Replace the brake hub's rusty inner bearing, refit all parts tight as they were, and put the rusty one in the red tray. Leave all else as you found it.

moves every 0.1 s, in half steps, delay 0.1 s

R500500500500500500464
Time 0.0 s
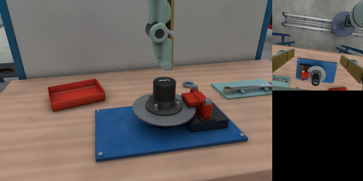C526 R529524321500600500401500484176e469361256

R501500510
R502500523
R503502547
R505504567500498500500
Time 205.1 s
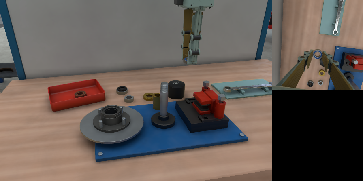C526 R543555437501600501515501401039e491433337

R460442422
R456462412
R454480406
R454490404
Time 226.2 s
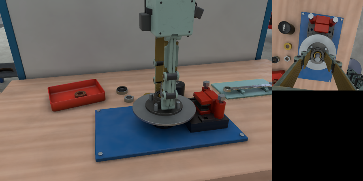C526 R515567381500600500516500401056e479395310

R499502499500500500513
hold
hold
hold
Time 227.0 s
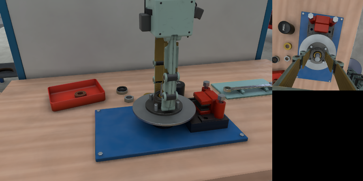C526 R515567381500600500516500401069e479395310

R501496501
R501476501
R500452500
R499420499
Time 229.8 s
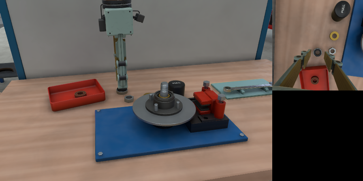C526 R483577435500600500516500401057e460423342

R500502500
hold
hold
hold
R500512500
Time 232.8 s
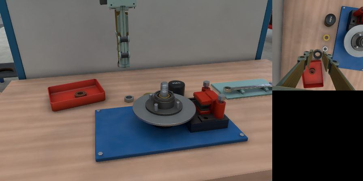C526 R488553427500600501516501401040e461405328

R541460432
R542474425
R545486422
R545494422
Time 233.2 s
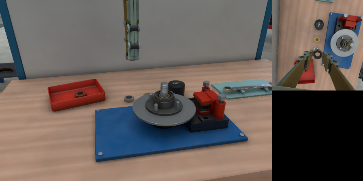C526 R497546412500600501516501401040e465395317

R547498421
R547500421
R544500421
R542502425
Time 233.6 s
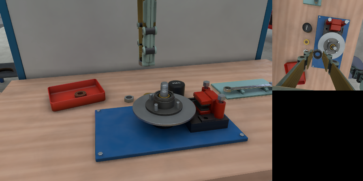C526 R507545395500600502516502401040e470388307

R538506435
R532512446
R520516465
R511516482
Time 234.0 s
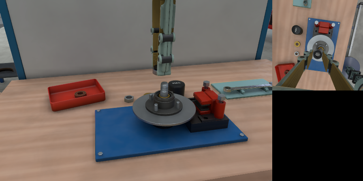C526 R514547382499600501516501401040e474386301

R503512494
hold
hold
hold
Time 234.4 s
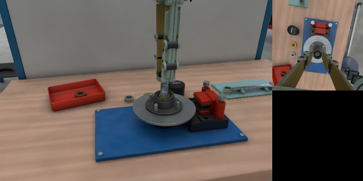C526 R515549381500600500516500401040e474386302

hold
hold
R500506500
R500512500
R500518500
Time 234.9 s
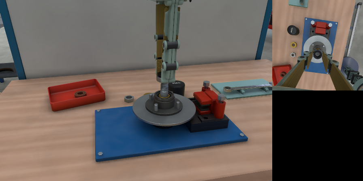C526 R515550381500600500516500401040e474387303

R500518500
R500520500
R500522500
R500526500
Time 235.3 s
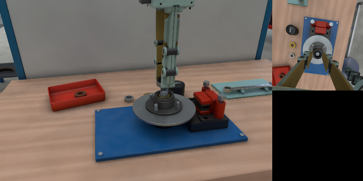C526 R515554381500600500516500401040e475388304

R500528500
R500526500
R500526500
R500522500
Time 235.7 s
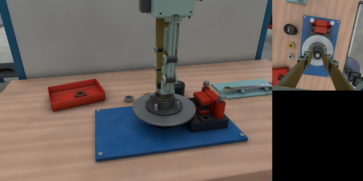C526 R515558381500600500516500401040e476391307

R500518500
hold
hold
hold
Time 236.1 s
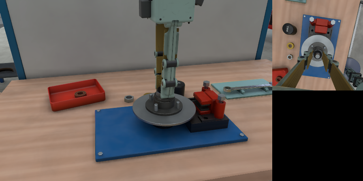C526 R515560381500600500516500401040e477391307

R500508500
R500510500
R500514500
R500516500
R500518500
R500520500
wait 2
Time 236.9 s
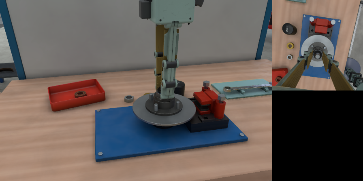C526 R515560381500600500516500401040e477392308

R500510500
R500504500500500500517
R500502500
hold
hold
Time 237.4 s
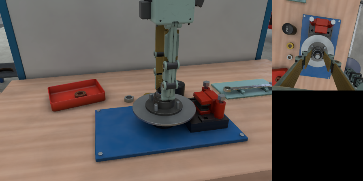C526 R515561381500600500516500401058e477392308

R500496500
R500484500
R500470500
R500452500
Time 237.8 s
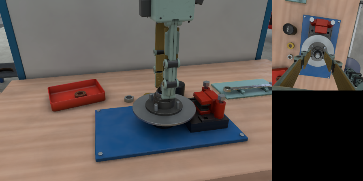C526 R515557381500600500516500401057e476390306

R497440506500500500488
R482446528499498501500
R464468555499494501500
R449488578499492501500
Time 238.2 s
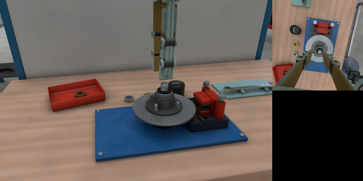C526 R511547387500600500518500402046e472387304

R443496583500492500500
R443508589500492500500
R443518589500492500500
R446538580503492500500
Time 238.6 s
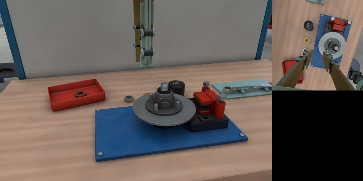C526 R499548405500600498524498403045e466395316

R454558571504494502500
R466580554504494502500
R476594539504492502500
R485596522504492502500
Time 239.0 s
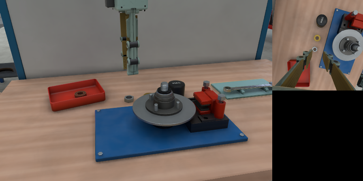C526 R491563417500600498529498404046e463407329

R494588511503492500500
R498568504504494499500
R497544500506494500500
R499520499503496500500
